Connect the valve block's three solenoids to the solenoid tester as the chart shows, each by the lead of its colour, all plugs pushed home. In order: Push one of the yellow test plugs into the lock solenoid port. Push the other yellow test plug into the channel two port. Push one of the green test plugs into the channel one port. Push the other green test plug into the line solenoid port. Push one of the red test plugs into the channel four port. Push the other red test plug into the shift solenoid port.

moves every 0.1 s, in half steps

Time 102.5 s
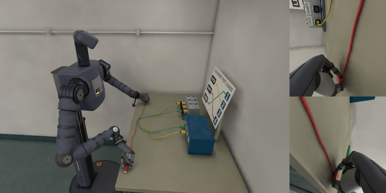C528 R475711434490569428599500487009t515529624i515562626m506544574r490540566l479539559e399673415 L505711636511566575401500515007t515470624i516440625m506456572r490460564l479461557e411650642

R514488499502498501500t501513496i502488495m500500497r500500497l501500497 L513488498500502500500t502481494i503517493m500500497r500500497l501500497
R533476498500494500500t501515495i502486495 L528476495500506500500m500500497r500500497
R549466498500488500500t501509497i501493498m500500497r500500497l501501497 L542466494500512500500i502517494m500500497r500500497l501499498
R562458501500484500500t501506499i501495499m500500497r500500497l501500497e545492486 L552458490500516500500m500500497r500500497l500500498
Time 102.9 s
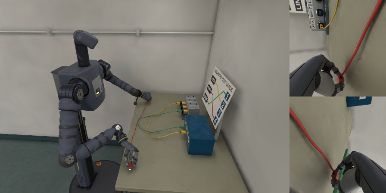C528 R483706434495569428600500493007t515531624i515561625m506544570r490540562l479539556e403672415 L512706635516566574402500521007t515470624i517440625m506456568r490460560l480461555e414648643

R573452505500478500500m500500497l500500498 L560452484500522500500
R582450510500470500500i501494498m500500497r500500497l500500498 L567448476500528500500m500500497r500499497l500500498
R584454514501466498500t500508498i501493498m500500497l500501498 L566452473500532500500
R581460516501464498500t500510497i501491497m500500497r500501497 L563458471500534500500m500500497l500499499
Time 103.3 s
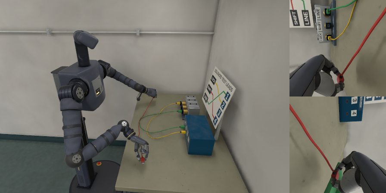C528 R501696437510569428599500514007t515531624i516561625m507544567r490540559l479540553e414670412 L526695630531565569409500541007t515470624i516440626m506456565r490459557l479461552e423641647

R574466519500462500500t500511497i501489497m500500497l500501498 L556466470500534500500
R568470523500462500500t501513496i502488496m500500497 L552472470498534499500t503482494m500499498r499499499l500499499
R562476524503462499500t502514495i503486495m500501498r499501499l500501499 L547478470498536499500
R560482525503462499500t502516494i503484494 L543480469498536499500
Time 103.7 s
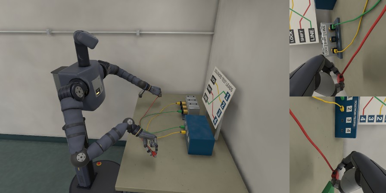C528 R517690442529569434591500541006t515531624i516561625m507545563r490541557l479541551e422666409 L538690623547565559422500563007t515469624i516440626m507455562r490458556l478459551e431635650

R557486526501462498500t502516495m500501499r500501499l500501499 L541484468499534502500r500498499l500499499
R556488527500462500500r500502499 L539488467499534502500
R553490528500462500500 L538490466500536500500
R550494529503462499500 L536492465498536499500
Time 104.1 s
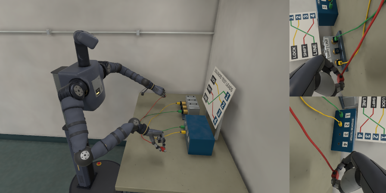C528 R529687449547569444577500564007t515531624i516561625m507545562r490543556l478542551e429661407 L547687615560566545440499580007t516469624i516440626m507455562r490457555l478458550e438630650

R548496530503462499500 L534494464498536499500
R546498529500462500500 L533496466500534500500
R542500527500466500500 L530498471500530500500
R536502525502470501500 L526500471499528502500
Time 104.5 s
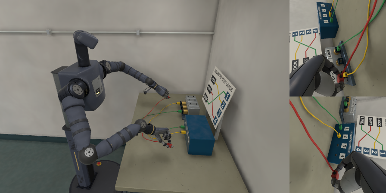C528 R539686455559569458558500582006t515531624i516561625m507545562r490543556l478542551e435656405 L554687608569566530461499592007t516469624i516440626m507455562r490457555l478458550e445626649

R533502523502472501500 L522502473499526502500
R528502520500476500500 L520500477498522499500
R526504519501478498500 L518502480500520500500
R524504518503478499500t502512497i501489497 L516504479500518500500
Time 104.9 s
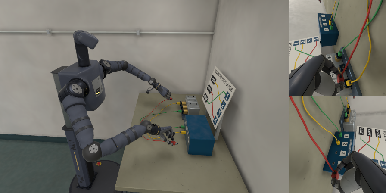C528 R546687460566569469542500591007t515531624i516561625m507545562r490543556l478542551e441652405 L559687603573566519476499597007t516469624i516440626m507455562r490457555l478458550e452623648

R528504523502476501500t502506499i500495499 L520504472500522500500
R538508531500470500500t501507498i500493498 L527508465500530500500e526540475
R542512536500466500500t501506499i501493498 L532510461498532499500
R543512534500468500500t500508498i501491497 L531510462498530499500
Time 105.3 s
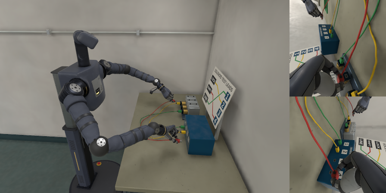C528 R554689468571569484521500598007t516531624i515562625m507545562r490543556l478542551e450645407 L565689595575566503496500600007t516469624i516440626m507455562r490457555l478458550e458631643

R537512528500474500500t501510497i502490497 L526514467500524500500
R529512526500478500500t500508497i501492497 L523512472500518500500
R518508517502486501500t500506498i501494498e524490518 L514508480500512500500
R507502508
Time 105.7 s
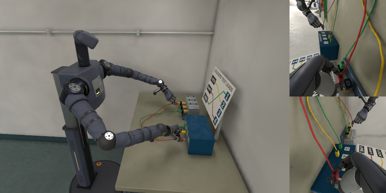C528 R560691472572569494509500600007t516531624i515562625m507545562r490543556l478542551e458641411 L569691589575566494508500600007t516469624i516440626m507455562r490457555l478458550e464637636

Rm500500501l500500501
hold
hold
hold
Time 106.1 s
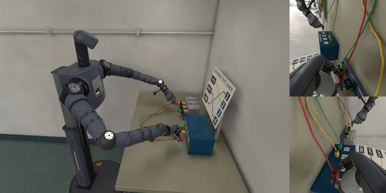C528 R559691473572569494509500600007t516531624i516562625m507545563r490543556l478542551e458641411 L569691590575566494508500600007t516469624i516440626m507455562r490457555l478458550e464637636

hold
hold
R503510499 L503510499
R504520500 L505520499
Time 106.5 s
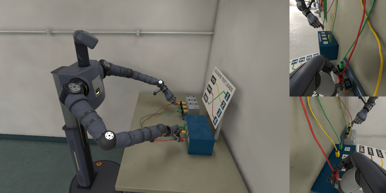C528 R559692472572569494509500600007t516531624i516562625m507545563r490543556l478542551e458641412 L569692590575566494508500600007t516469624i516440626m507455562r490457555l478458550e464638636

R507528500 L506528497
R509530501 L508530498
R509530501499498502500 L508528498
R510524499 L510522499
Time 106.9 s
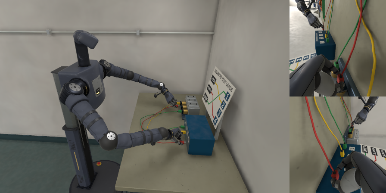C528 R562699472572570494508500600007t516531624i516562625m507545563r490543556l478542551e459644415 L571699589575566494508500600007t516469624i516440626m507455562r490457555l478458550e466642632

R510516499 L512516500
R509512501 L510510499
L505504499
hold
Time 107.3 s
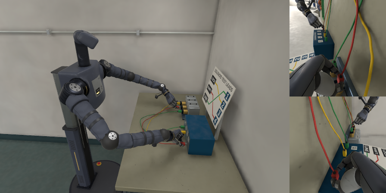C528 R563701473571570494508500600007t516531624i516562625m507545563r490543556l478542551e460646418 L573701589575566494508500600007t516469624i516440626m507455562r490457555l478458550e467644630

hold
R501498498
hold
R500500500
R500500500
